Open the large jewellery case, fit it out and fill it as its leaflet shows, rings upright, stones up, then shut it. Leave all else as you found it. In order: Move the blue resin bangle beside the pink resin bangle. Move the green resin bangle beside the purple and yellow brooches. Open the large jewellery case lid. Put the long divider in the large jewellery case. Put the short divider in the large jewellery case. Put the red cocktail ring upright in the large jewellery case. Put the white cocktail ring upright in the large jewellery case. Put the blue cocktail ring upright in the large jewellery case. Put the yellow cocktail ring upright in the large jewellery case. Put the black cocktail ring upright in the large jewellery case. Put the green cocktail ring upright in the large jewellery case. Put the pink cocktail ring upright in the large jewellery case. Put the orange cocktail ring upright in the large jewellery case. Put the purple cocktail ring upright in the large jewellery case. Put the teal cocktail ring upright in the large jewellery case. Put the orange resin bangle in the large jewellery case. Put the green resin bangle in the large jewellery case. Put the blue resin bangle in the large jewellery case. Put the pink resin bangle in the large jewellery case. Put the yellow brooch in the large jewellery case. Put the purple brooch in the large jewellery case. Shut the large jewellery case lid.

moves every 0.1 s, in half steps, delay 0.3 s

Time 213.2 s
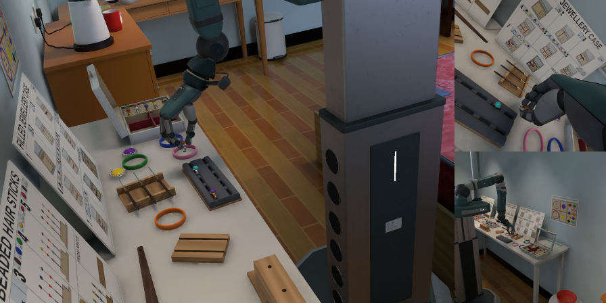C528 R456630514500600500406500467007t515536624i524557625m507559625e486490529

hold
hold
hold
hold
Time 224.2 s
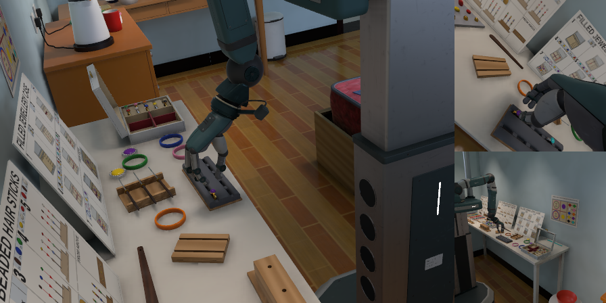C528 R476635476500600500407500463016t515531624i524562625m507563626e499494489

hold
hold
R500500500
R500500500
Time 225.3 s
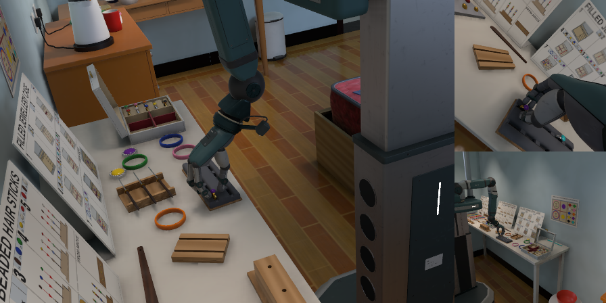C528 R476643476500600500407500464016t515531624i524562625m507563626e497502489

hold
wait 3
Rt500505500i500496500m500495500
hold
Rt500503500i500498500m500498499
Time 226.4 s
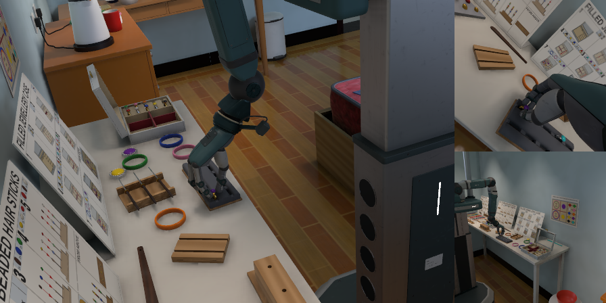C528 R476643476500600500407500464009t515535624i524559625m507559625e497502489

hold
R502490499
R502478499
R500468500
R500460500
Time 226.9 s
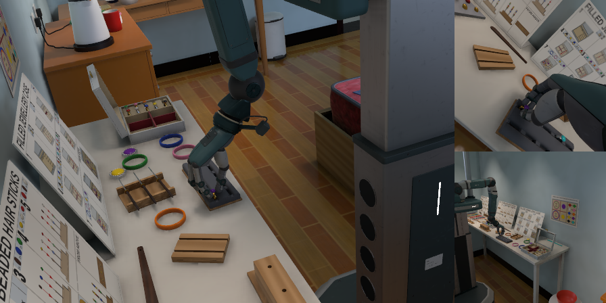C528 R476643476500600500407500464008t515536624i524559626m507558625e497502489

R500458500
R500464500
R500480500
hold
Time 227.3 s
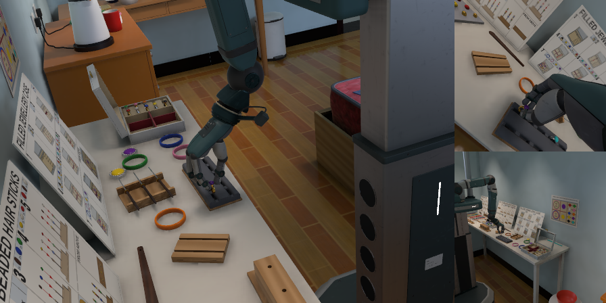C528 R476636476500600500407500464008t515536624i524559626m507558625e498495489

hold
R487498505500502500500
R472494511500504500500
R470494512500504500500
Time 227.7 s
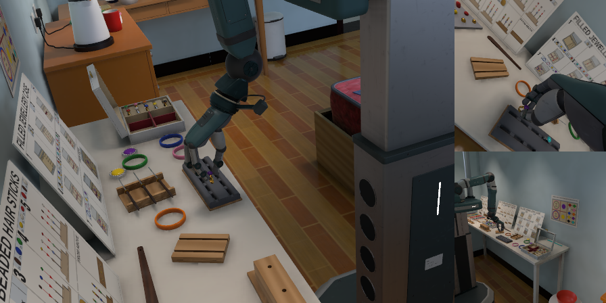C528 R476631476500600500407500464008t515536624i524559626m507558625e499490489

R474496510500504500500
R483496507
hold
hold
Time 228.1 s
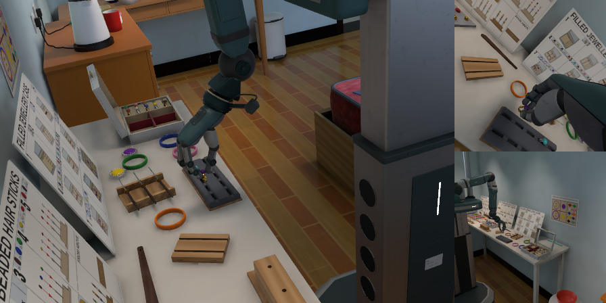C528 R472630478500600500406500466008t515536624i524559626m507558625e499490491

hold
B501500500
B506500500
B514500500
B522500500
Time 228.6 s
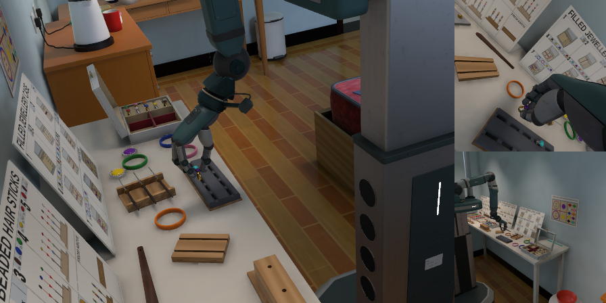C528 R470630479500600500406500467008t515536624i524559626m507558625e499489492

B530500499
B537500499
B543500499
B549500499
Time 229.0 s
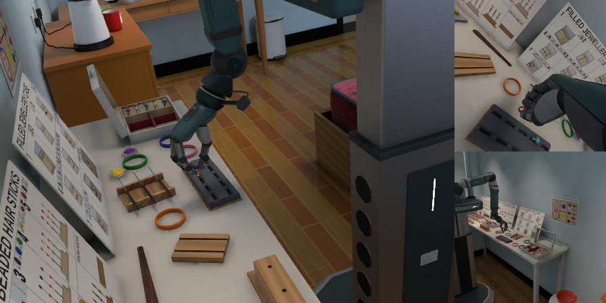C528 R468630484500600501406500467008t515536624i524559626m507558625e497489498

B554500498
B559500498
B563500498
B567500499
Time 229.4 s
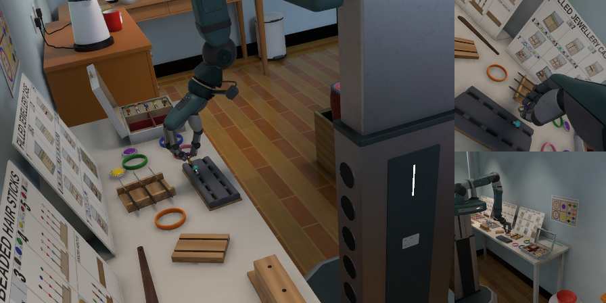C528 R462630501500600501406500467008t515536624i524559626m507558625e491489515

B569500499
B571500498
B572500498
B572500498
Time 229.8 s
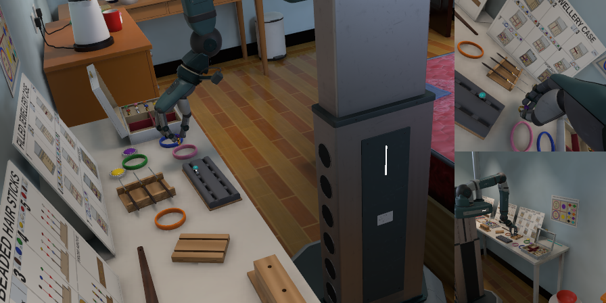C528 R453630527500600500405500468008t515536624i524559626m507558625e482489541

B570500498
B569500498
B567500498
B564500499
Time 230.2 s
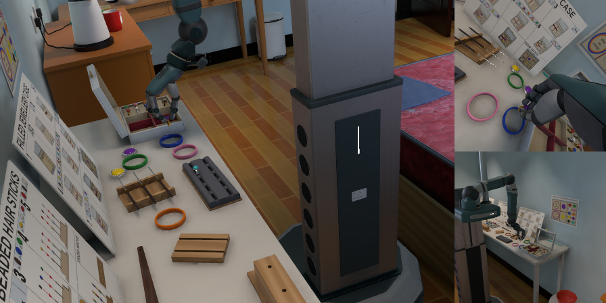C528 R443630557500600500405500468008t515536624i524559626m507558625e472489571

B560500499
B555500499
B551500498
B545500499
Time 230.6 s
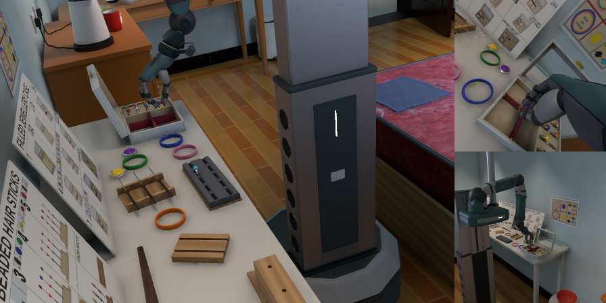C528 R433630586500600500405500469008t515536624i524559626m507558625e462489599

B538500499
B531500499
B525500499
B517500500
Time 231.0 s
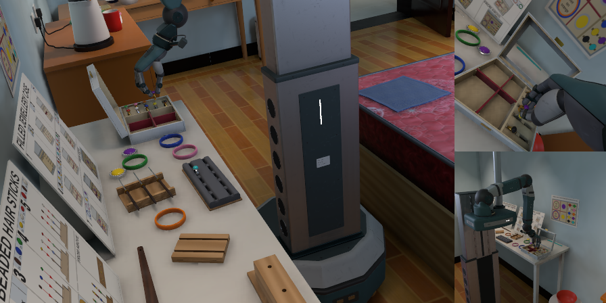C528 R426630608500600500405500469008t515536624i524559626m507558625e455489621

B509500500
hold
hold
hold
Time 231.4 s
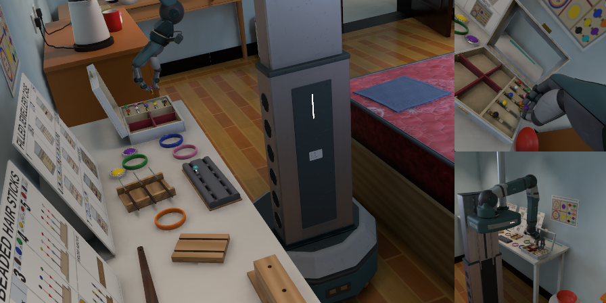C528 R423630619500600500405500469008t515536624i524559626m507558625e452489631

hold
R501516497
R501532491t500503500i499497499m499497499
R502536493500498500500t500504499
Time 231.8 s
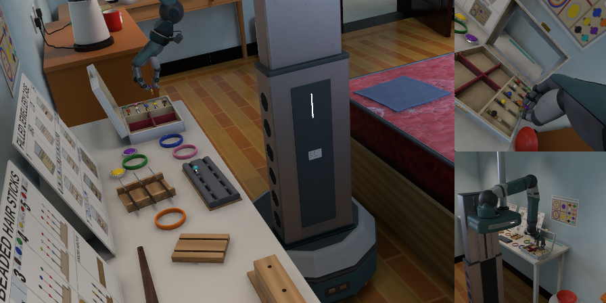C528 R423630619500600500405500469008t515536624i524559626m507558625e452489632

R501530497
R502522499t500505499
R503518501
R500514500
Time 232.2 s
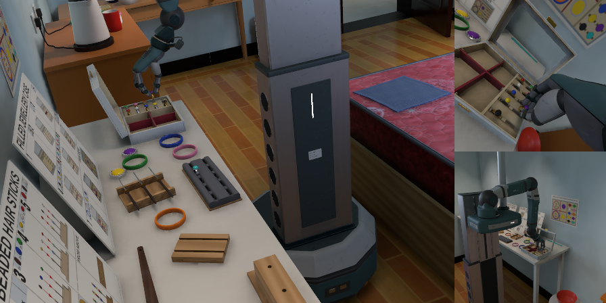C528 R423635618500600500405500468007t515536624i523558625m506557625e451494631

R501512502
R501508502
hold
hold
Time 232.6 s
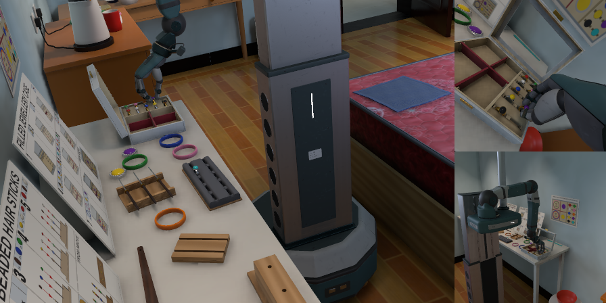C528 R423640618500600500405500468006t515536624i523558625m506557625e450499631

hold
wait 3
R501500502
hold
hold
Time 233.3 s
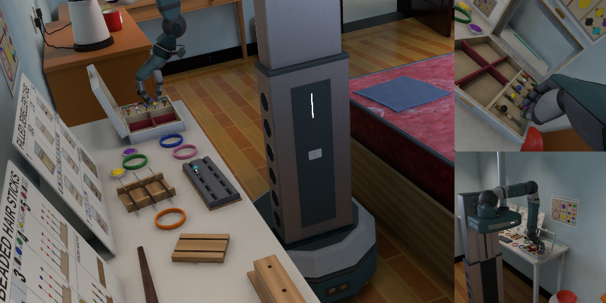C528 R423641618500600500405500468006t515536624i523558625m506557625e450500631

hold
Rt500502499i500499499
Rt500499500i500499500m500499500
Rt500498500i500502500m500502500
Rt500497500i500504500m500504500
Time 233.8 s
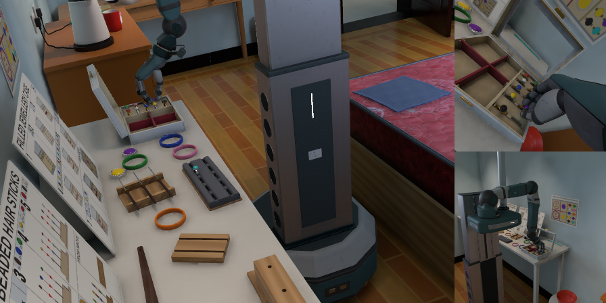C528 R423641618500600500405500468006t515536624i523558625m506557625e450500631

hold
Rt500498500i500502500
hold
hold
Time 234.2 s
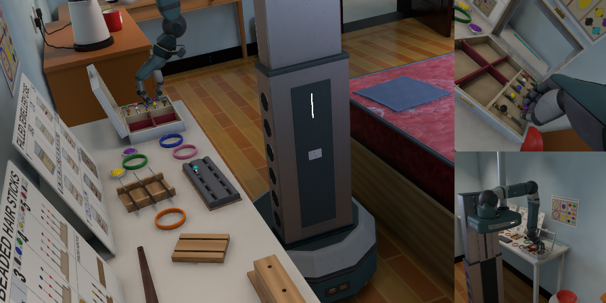C528 R423641618500600500405500468010t515534624i523560625m506559625e450500631

Rm500501500
hold
R500494500
R500486500
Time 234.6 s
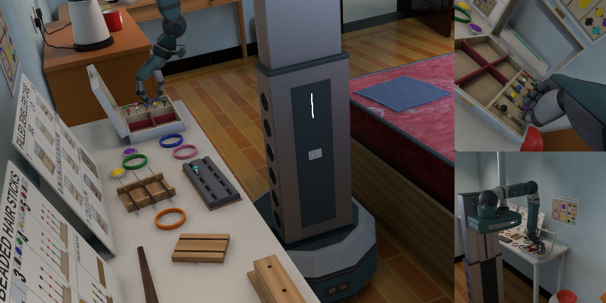C528 R423641618500600500405500468014t515533624i524562625m506561625e450500631

R500474500
R500460500
R500456500
R503462501
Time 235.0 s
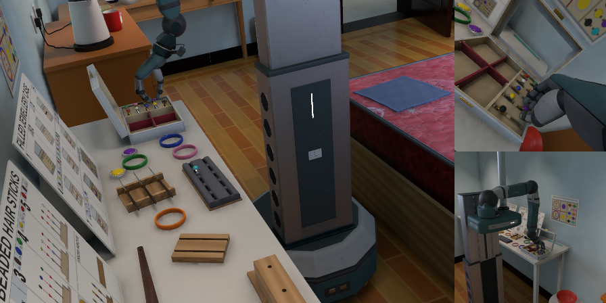C528 R423639618500600500405500468014t515532624i524562625m506562625e450499631

R500474500
R500488500
hold
hold
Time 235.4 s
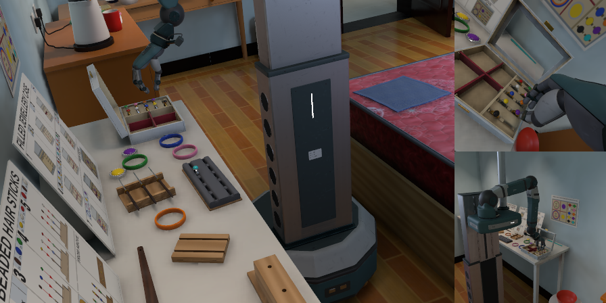C528 R423631618500600500405500468014t515532624i524562625m506562625e452490631

hold
R512502491500498500500t500499500
R523506482500494500500
R527508481500494500500
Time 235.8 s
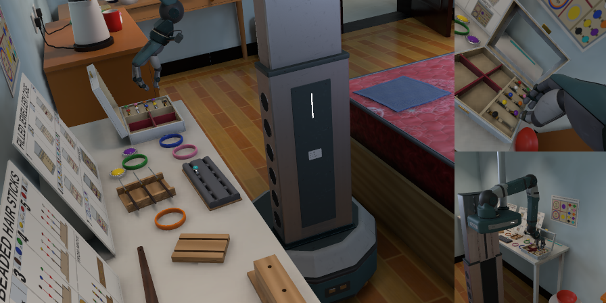C528 R423629618500600500405500468014t515532624i524562625m506562625e452489631

R523508482500494500500
hold
hold
R502500499
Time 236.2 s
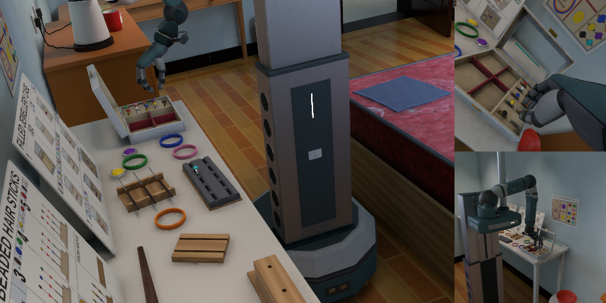C528 R427631615500600500406500465015t515532624i524562625m506562625e453490629

hold
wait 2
B498500500
B492500500
B483500500
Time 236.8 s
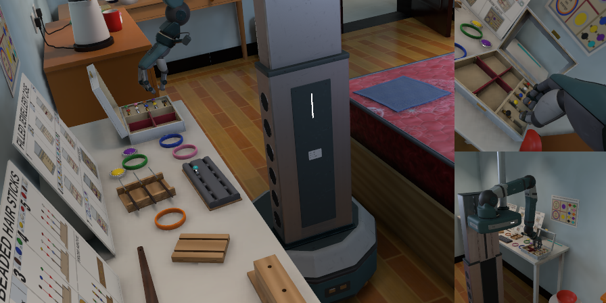C528 R428631614500600500407500464015t515531624i524562625m506562625e453490627

B473500500
B465500501
B457500501
B450500502
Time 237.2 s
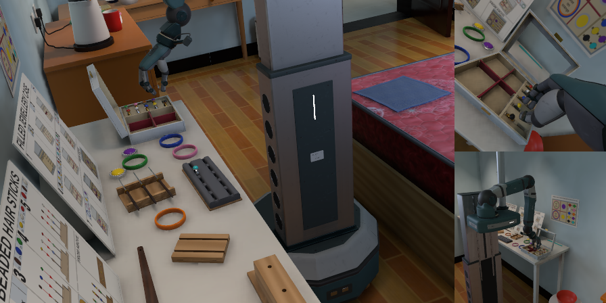C528 R430631610500600500407500464015t515531624i524562625m506562625e454490624

B444500502
B439500502
B435500502
B433500502
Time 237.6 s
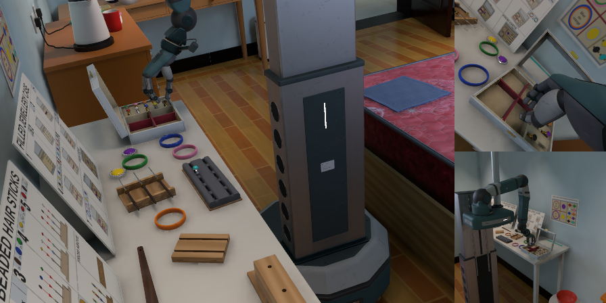C528 R436631590500600500407500464015t515531624i524562625m506562625e460490607

B431500502
B431500502
B431500502
B433500501
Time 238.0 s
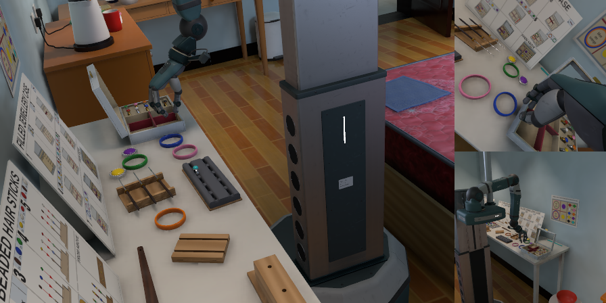C528 R445631563500600500407500463015t515531624i524562625m506562625e469490580

B437500501
B442500502
B447500502
B454500501
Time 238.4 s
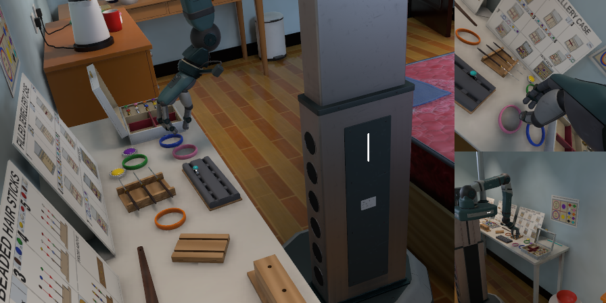C528 R455631534500600500407500463015t515531624i524562625m506562625e478490551

B462500501
B469500501
B478500500
B487500500
